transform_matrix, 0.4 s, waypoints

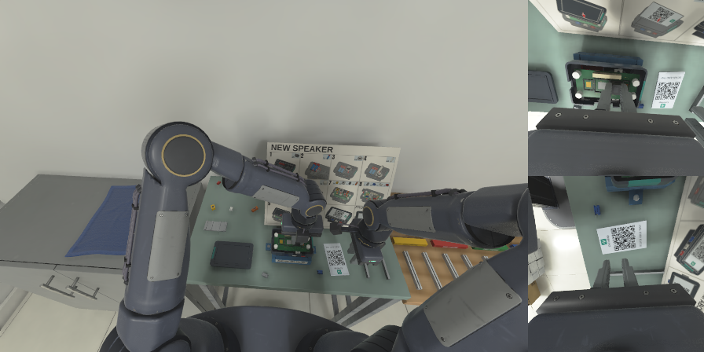R 323 -242 71, 0 0 -100, 100 3 0, 21. L 366 -81 63, 0 0 -100, 0 -100 0, 15. Base. Camera 49 5 696, 68 4 -73, 7 -100 0
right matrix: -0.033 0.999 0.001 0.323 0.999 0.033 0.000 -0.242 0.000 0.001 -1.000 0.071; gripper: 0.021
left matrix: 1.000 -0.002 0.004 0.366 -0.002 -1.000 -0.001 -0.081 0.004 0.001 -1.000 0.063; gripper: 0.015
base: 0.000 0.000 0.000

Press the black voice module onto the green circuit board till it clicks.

right matrix: -0.033 0.999 0.000 0.324 0.999 0.033 0.000 -0.242 0.000 0.000 -1.000 0.071
left matrix: 1.000 -0.002 0.000 0.366 -0.002 -1.000 -0.002 -0.080 0.000 0.002 -1.000 0.065; gripper: 0.008
